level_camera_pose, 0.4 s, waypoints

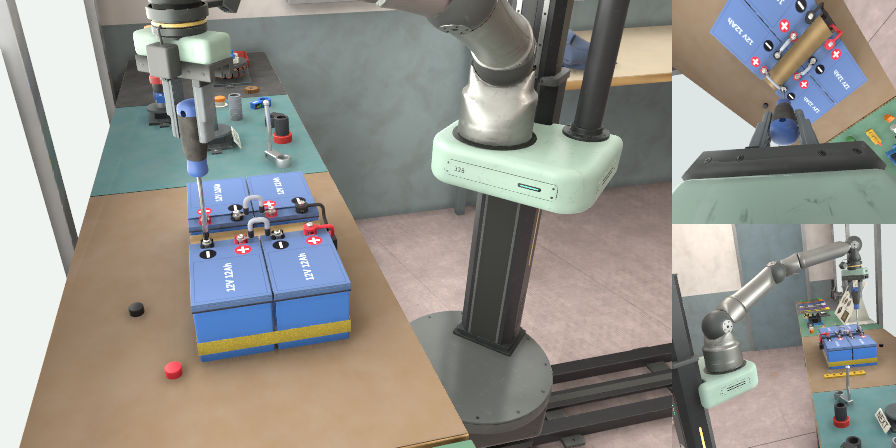R -184 267 710, -1 100 0, 89 1 -45, 31. Camera 1312, 0 50 87, 100 1 0
R454567427499600500589501455031

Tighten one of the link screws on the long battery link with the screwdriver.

R454566427500600500589500455001
